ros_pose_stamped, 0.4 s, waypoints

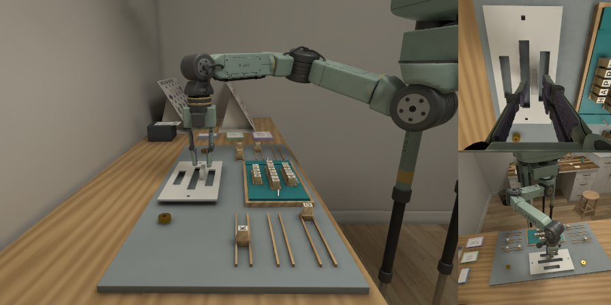R 742 -178 87, 0 0 -100, -98 21 0, 28. Base. Camera 811 582 340, -18 -94 -30, -98 19 -2
pose: {position: {x: 0.7424, y: -0.1776, z: 0.0872}, orientation: {x: 0.627, y: -0.779, z: -0.001, w: 0.000}}
gripper: {position: 0.0284}
base: {forward: 0.0000, left: 0.0000, turn_left: 0.000}

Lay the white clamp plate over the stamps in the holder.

pose: {position: {x: 0.7429, y: -0.1769, z: 0.0682}, orientation: {x: 0.627, y: -0.779, z: -0.001, w: 0.000}}
base: {forward: -0.0002, left: 0.0001, turn_left: 0.000}
